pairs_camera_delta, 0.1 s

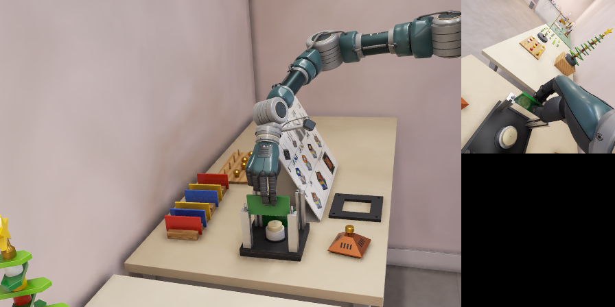R 99 113 1204, 6 95 30, -27 31 -91, 2, tips 15 38 124, 24 55 125, 7 55 125, -10 42 56, -22 41 51. Base. Camera 714, -9 -93 -36

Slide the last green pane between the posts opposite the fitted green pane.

position x=+0 y=+8 z=+3 grip=-2 thumb thumb_x=+1 thumb_y=+9 thumb_z=-3 index index_x=-1 index_y=-5 index_z=-2 middle middle_x=+0 middle_y=-5 middle_z=-2 ring ring_x=+0 ring_y=+0 ring_z=+0 little little_x=+1 little_y=-1 little_z=+1 | base forward=+0 left=+0 turn_left=+0.0
